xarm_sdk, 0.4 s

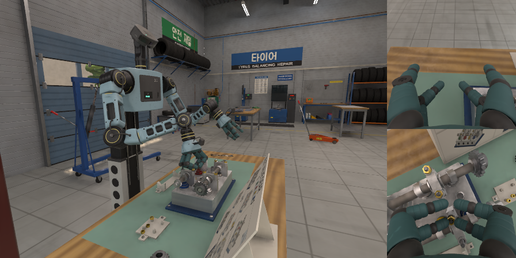R 492 -223 146, 31 -15 -94, -43 -90 0, 7, tips 19 -12 109, 19 11 108, -19 12 108, -19 -12 108. L 593 114 245, 70 3 -71, 2 -100 -2, 112, tips 19 66 131, 19 -66 131, -19 -22 132, -19 23 131. Base. Camera 806 -949 463, -40 90 -17, 91 41 -1
right.set_servo_cartesian([491.6, -223.1, 146.2, 179.9, -20.2, -25.3])
right.set_gripper_position(52)
right.move_thumb(18.6, -12.1, 108.7)
right.move_index(18.6, 10.9, 108.1)
right.move_middle(-18.6, 11.8, 108.4)
right.move_ring(-18.6, -11.8, 108.3)
left.set_servo_cartesian([592.8, 114.5, 245.0, -178.5, -44.8, 0.3])
left.set_gripper_position(850)
left.move_thumb(18.9, 66.1, 131.1)
left.move_index(18.6, -66.4, 131.4)
left.move_middle(-18.6, -22.0, 131.5)
left.move_ring(-18.6, 22.6, 131.2)
base.move(0.0, 0.0, 0.0)

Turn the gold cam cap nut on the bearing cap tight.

right.set_servo_cartesian([492.1, -206.0, 147.6, 179.8, -19.9, 17.8])
right.set_gripper_position(105)
right.move_thumb(18.6, -15.0, 108.9)
right.move_index(18.6, 15.4, 108.3)
right.move_middle(-18.6, 14.8, 109.4)
right.move_ring(-18.6, -16.2, 109.3)
left.set_servo_cartesian([592.5, 114.6, 245.2, -178.5, -44.8, 0.3])
left.move_thumb(18.9, 65.8, 130.4)
left.move_index(18.6, -66.3, 131.5)
left.move_middle(-18.6, -22.2, 131.6)
left.move_ring(-18.6, 22.7, 131.1)
base.move(0.1, 0.0, 0.0)
